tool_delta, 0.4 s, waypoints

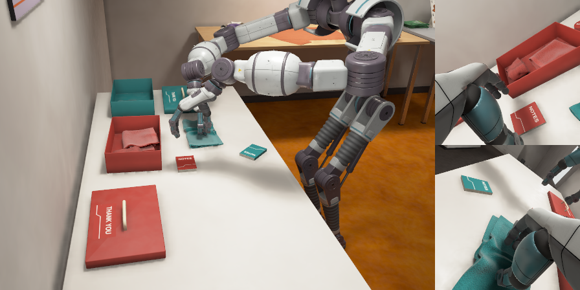R -53 756 1581, 0 100 -2, 18 -2 -98, 55, tips 22 21 153, 30 96 155, 6 96 155. L -80 641 1321, 0 100 0, 98 0 22, 93, tips 21 -1 153, 30 -114 155, 6 -115 155. Base. Camera 789, 1 47 88, 100 -2 0

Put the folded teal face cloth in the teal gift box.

R500500507500500500501t500500500i500499499m500500499 L500500500500500500501t500500500i500500500m500500500 B500500500
